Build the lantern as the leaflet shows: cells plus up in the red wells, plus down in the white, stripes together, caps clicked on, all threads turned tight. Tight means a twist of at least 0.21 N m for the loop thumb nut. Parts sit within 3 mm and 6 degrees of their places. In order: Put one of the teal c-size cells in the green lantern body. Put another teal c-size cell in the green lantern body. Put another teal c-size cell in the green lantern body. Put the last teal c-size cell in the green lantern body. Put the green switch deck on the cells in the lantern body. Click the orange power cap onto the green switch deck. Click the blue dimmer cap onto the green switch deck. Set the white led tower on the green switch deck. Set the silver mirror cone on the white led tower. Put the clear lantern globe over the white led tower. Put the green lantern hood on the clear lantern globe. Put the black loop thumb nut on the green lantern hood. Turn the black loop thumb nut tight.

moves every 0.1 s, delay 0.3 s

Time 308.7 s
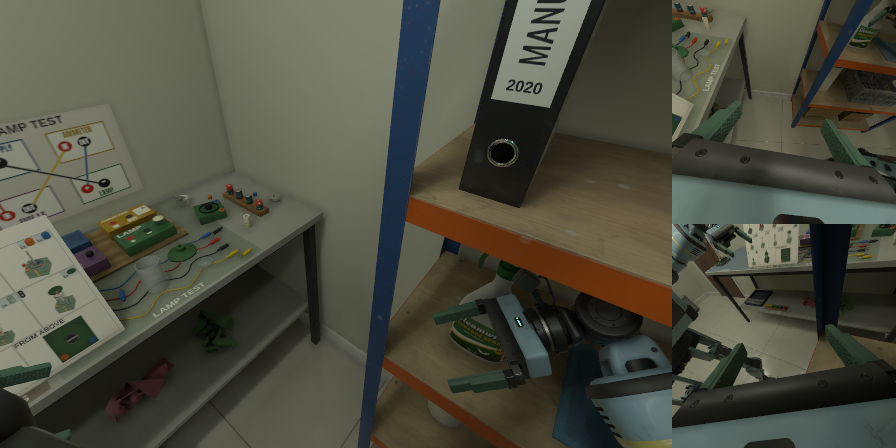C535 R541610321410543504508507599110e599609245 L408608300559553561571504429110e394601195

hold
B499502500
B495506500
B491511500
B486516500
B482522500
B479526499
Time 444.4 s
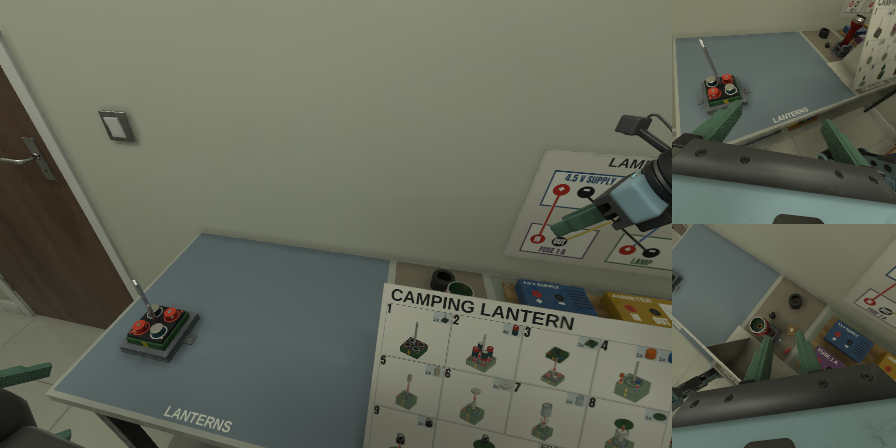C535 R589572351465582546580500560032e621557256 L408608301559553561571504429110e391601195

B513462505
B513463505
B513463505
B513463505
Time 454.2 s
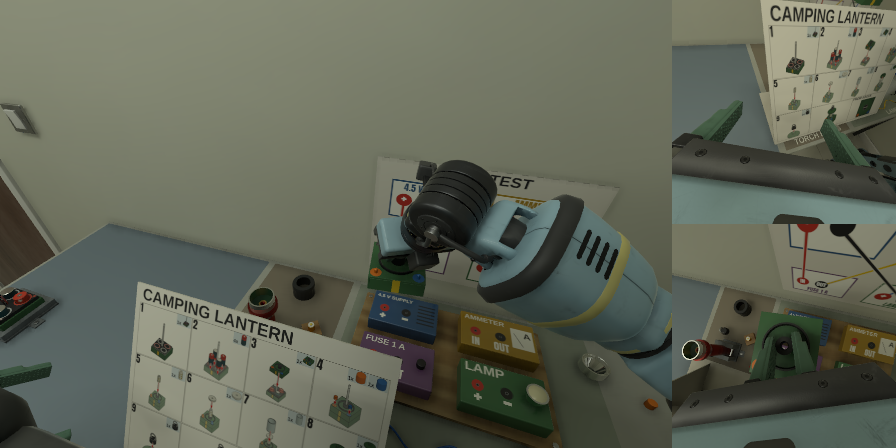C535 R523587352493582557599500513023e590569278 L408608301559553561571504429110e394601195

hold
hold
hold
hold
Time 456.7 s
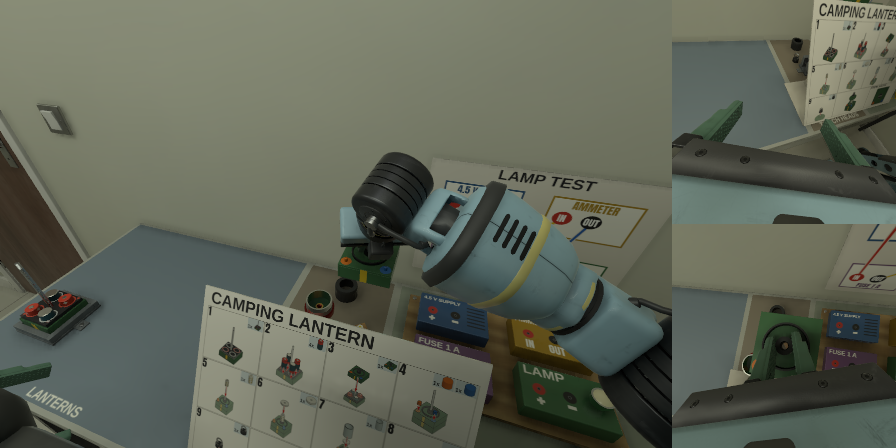C535 R514587356498582557600500504023e578566283 L408608300559553561571504429110e395601195

B492532500
B492533501
B491534501
B491535500
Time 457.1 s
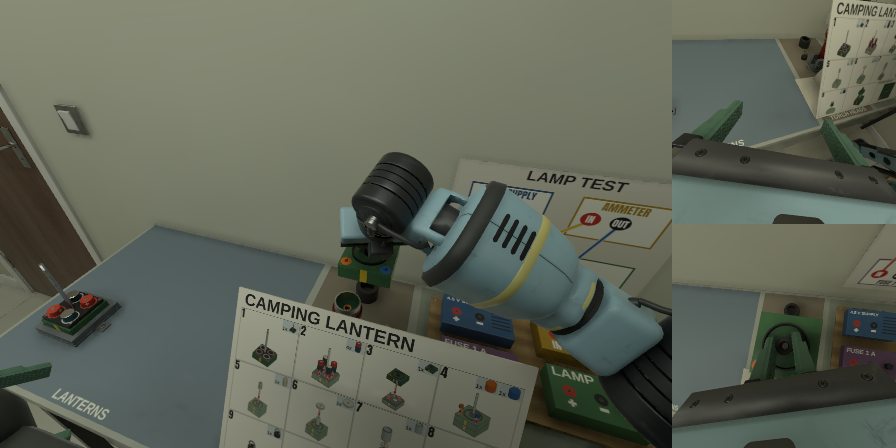C535 R514587356498582557600500504023e578566283 L408608300559553561571504429110e396601195

B491536500
B491536500
B490537500
B490538500
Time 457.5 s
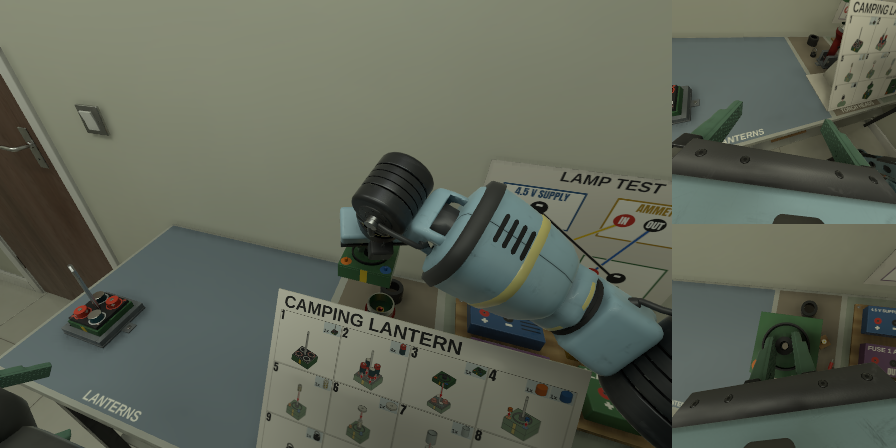C535 R514587356498582557600500504023e578566283 L408608301559553561571504429110e396601195

B490538501
B490539501
B490539500
B490540500
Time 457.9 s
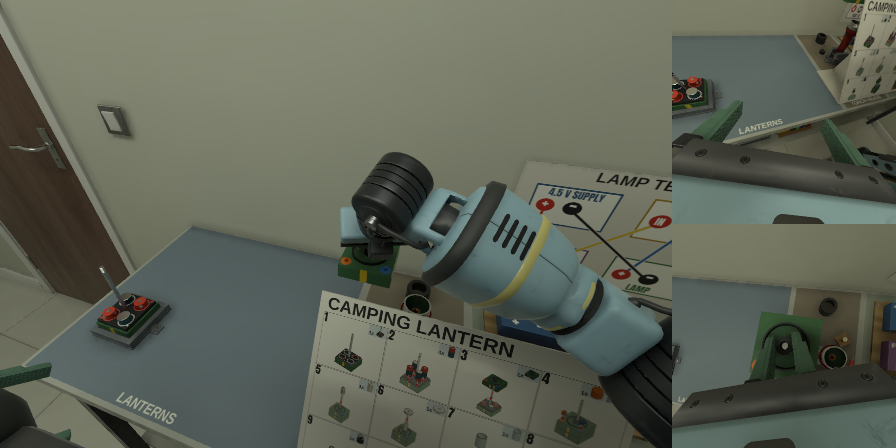C535 R514587356498582557600500504023e578566283 L408608301559553561571504429110e396601195

B490540500
B490540500
B490540500
B490541501
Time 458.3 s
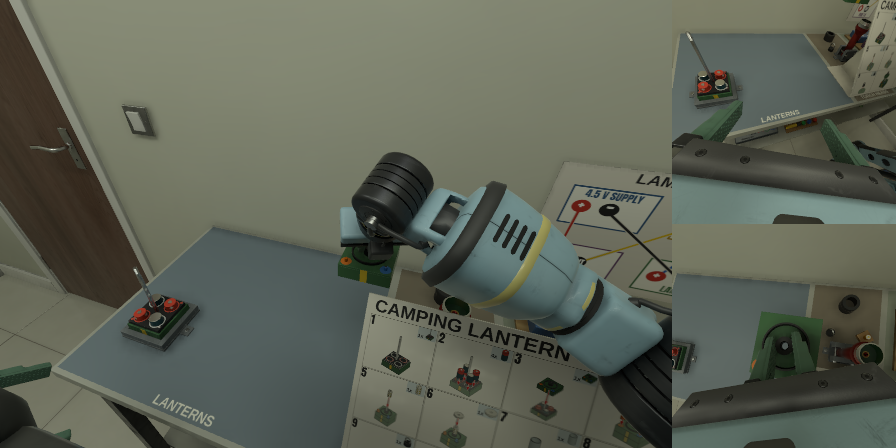C535 R514587356498582557600500504023e578566283 L408608300559553561571504429110e396601195

B490541501
B490540500
B489540500
B489540500
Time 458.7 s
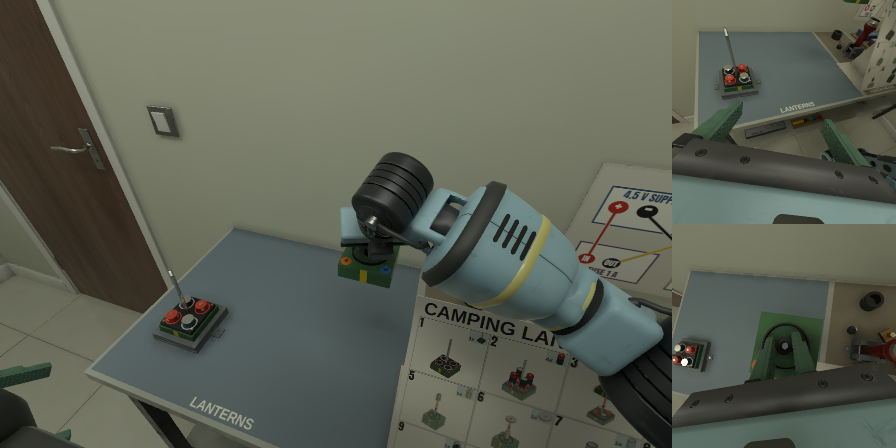C535 R514587356498582557600500504023e578566283 L408608300559553561571504429110e396601195

B490540500
B490540500
B490539501
B490539501
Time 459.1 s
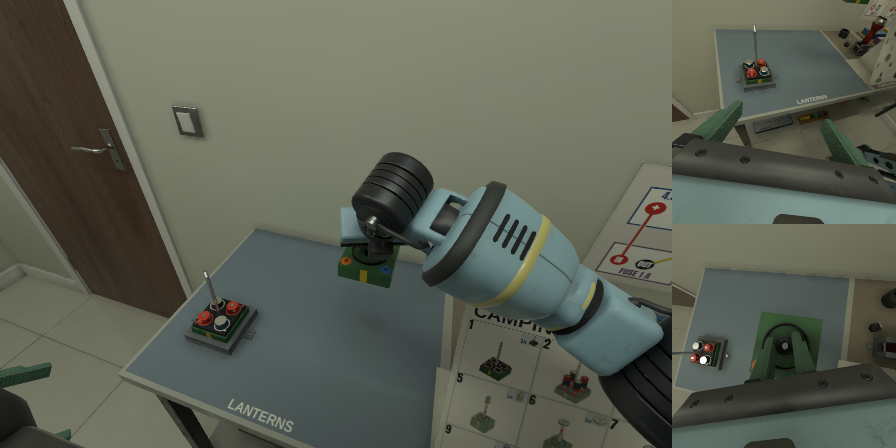C535 R514587356498582557600500504023e578566283 L408608301559553561571504429110e396601195

B491538500
B491537500
B491537500
B490536500
